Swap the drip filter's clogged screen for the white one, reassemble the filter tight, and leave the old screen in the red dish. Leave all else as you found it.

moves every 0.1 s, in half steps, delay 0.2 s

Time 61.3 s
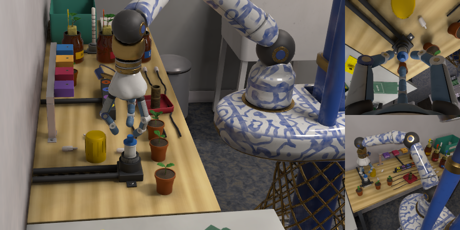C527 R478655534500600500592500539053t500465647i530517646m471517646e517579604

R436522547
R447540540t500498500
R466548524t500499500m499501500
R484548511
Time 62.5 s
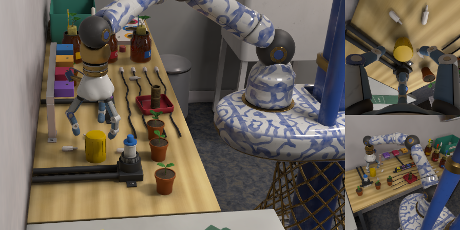C527 R460665547500600500592500539083t500450647i543525646m457525646e511587608

R501550503t500512500i490494500m510494500
R501530503m507496500
Rt500509498i489493497m511494497
R500500500t500521492i474485488m526485488
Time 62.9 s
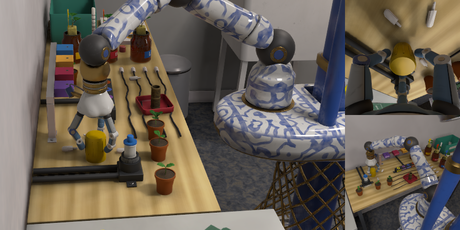C527 R460677547500600500592500539056t500465647i532518646m468518646e508591608

Rt500532484i462478476m538478476
Rt500534483i460478474m539478474
hold
R500496500500498500500t500532484m538478475
R500476500500490500500t500531484i462478475
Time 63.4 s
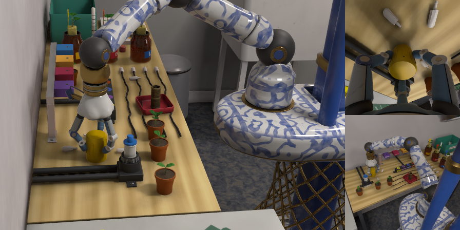C527 R460678547500600500592500539046t500470645i527516645m473515645e508592608

R500454500500482500500t500530485i462478476m538479476
R500430500500480500500
R500414500500480500500
R504400498500478500500i463478477m537479477
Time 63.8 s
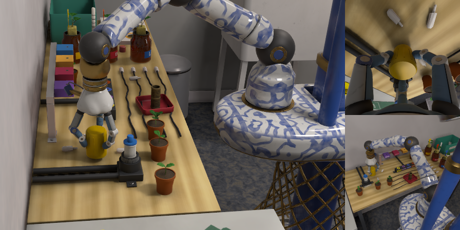C527 R460673547500600500589500545046t500470645i527516645m473515645e509590609

R511400493500478500500
R531414477500478500500e519476493
R549436462500478500500
R568464450501478498500
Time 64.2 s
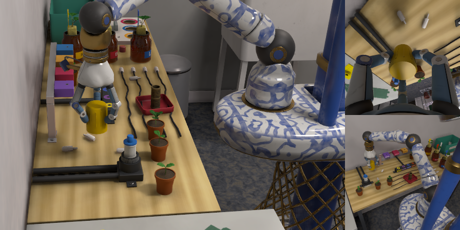C527 R461654547500600500581500558046t500470645i528516645m473516645e513584609

R579488443501478498500
R577512444500478500500
R564530453500480500500
R540550468500480500500t500529486i463479477
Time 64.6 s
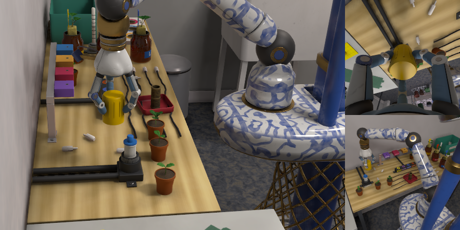C527 R474645537500600500571500571046t500470645i528516645m473516645e517579606

R518564485498478499500
R504562498499478497500
R502546501498480499500
R500526500500486500500
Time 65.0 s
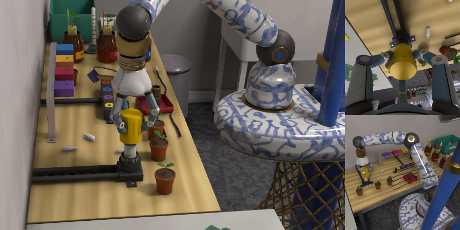C527 R483655530500600500559500581046t500470645i528516645m473516645e517580603

hold
hold
hold
hold
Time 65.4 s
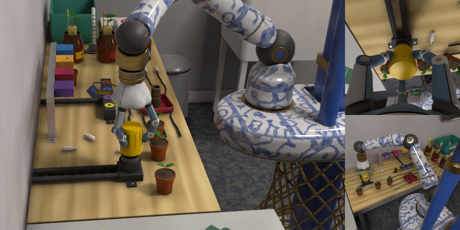C527 R483661530500600500551500586046t500470645i528516645m473516645e515583603

R497504501500502500500
R496508500
R497510501
R499510502
R499512502
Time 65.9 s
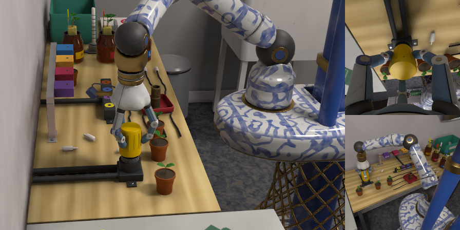C527 R482662530500600500551500586046t500470645i528516645m473516645e514584603

R500514500500504500500
R500510500500516500500
R501510498500534500500i462479476
R501510498500568500500
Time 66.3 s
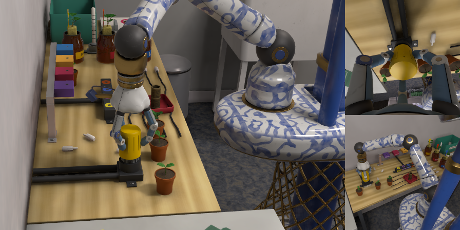C527 R482664530500600500554500584046t500470645i528516645m474516645e514584603

R498508499500598500500i460479475
R499502502500614500500t500530486m538478476e516482486
R499504502501618498500
R500504500501618498500
